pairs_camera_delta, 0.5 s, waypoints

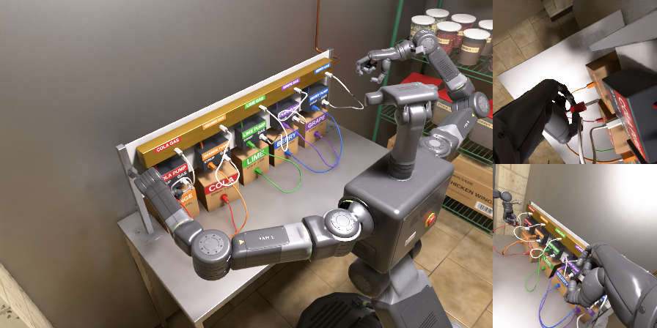R 425 -303 1326, -40 77 49, -89 -46 0, 18, tips 17 24 106, 17 70 107, 7 43 74, -10 40 66, -21 39 59. L -225 126 1266, 50 -8 86, 33 -90 -28, 4, tips 17 -33 107, 19 -59 109, 7 -45 63, -10 -43 56, -22 -41 51. Base. Camera 1103, -6 -76 -64

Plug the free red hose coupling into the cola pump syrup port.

R: position x=+0 y=+0 z=+1 grip=+1 thumb thumb_x=+0 thumb_y=+0 thumb_z=+0 index index_x=+0 index_y=+0 index_z=+0 middle middle_x=+0 middle_y=+0 middle_z=+0 ring ring_x=+0 ring_y=+0 ring_z=+0 little little_x=+0 little_y=+0 little_z=-1 | L: position x=-11 y=-11 z=+12 rotation rx=-2.2 ry=+0.0 rz=-2.0 grip=-4 thumb thumb_x=+1 thumb_y=-7 thumb_z=-4 index index_x=+1 index_y=+9 index_z=-4 middle middle_x=+0 middle_y=+1 middle_z=+0 ring ring_x=+0 ring_y=+0 ring_z=+0 little little_x=+0 little_y=+0 little_z=+0 | base forward=+0 left=+0 turn_left=+0.0
